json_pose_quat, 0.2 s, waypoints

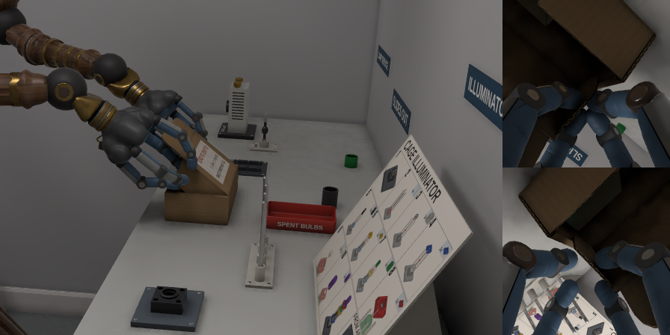R 606 -133 113, 78 14 -61, 61 3 79, 35, tips 0 -27 179, 27 0 179, 0 27 179, -26 0 179. L 618 87 101, 79 -20 -58, -57 10 -82, 5, tips 0 13 175, 17 -2 178, -1 -11 174, -11 1 174. Base. Camera 775 -1403 565, -2 95 -32, 100 4 5
{"right": {"position": [0.606, -0.133, 0.113], "rotation": [0.271, 0.599, 0.666, 0.352], "gripper": 0.035, "thumb": [0.000, -0.027, 0.179], "index": [0.027, 0.000, 0.179], "middle": [0.000, 0.027, 0.179], "ring": [-0.026, 0.000, 0.179]}, "left": {"position": [0.618, 0.087, 0.101], "rotation": [0.275, -0.562, 0.687, -0.369], "gripper": 0.005, "thumb": [0.000, 0.013, 0.175], "index": [0.017, -0.002, 0.178], "middle": [-0.001, -0.011, 0.174], "ring": [-0.011, 0.001, 0.174]}, "base": [0.000, 0.000, 0.000]}

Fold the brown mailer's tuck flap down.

{"right": {"position": [0.583, -0.134, 0.131], "rotation": [0.278, 0.592, 0.669, 0.354], "ring": [-0.027, 0.000, 0.178]}, "left": {"position": [0.619, 0.088, 0.101], "gripper": 0.000, "thumb": [0.000, 0.010, 0.174], "index": [0.005, 0.000, 0.171], "middle": [0.000, -0.007, 0.172], "ring": [-0.007, 0.000, 0.172]}, "base": [0.001, 0.000, 0.000]}
